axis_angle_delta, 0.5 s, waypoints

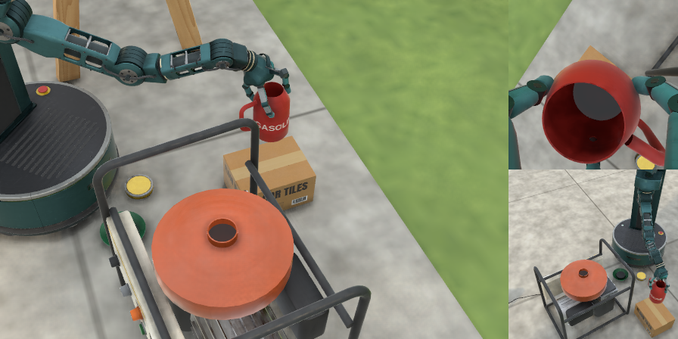R 739 260 456, 34 11 -94, -56 -77 -29, 101, tips 0 -59 152, 49 28 152, -54 31 152. Camera 1221 -1033 1736, -25 61 -76, 92 39 1

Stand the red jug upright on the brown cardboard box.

position: -5.1 0.5 -13.4; rotation: -0.46 0.87 -0.20 1.4; gripper: 8.7; thumb: 0.0 3.9 -0.8; index: -4.7 -2.7 -1.8; middle: 4.9 -2.8 -1.5
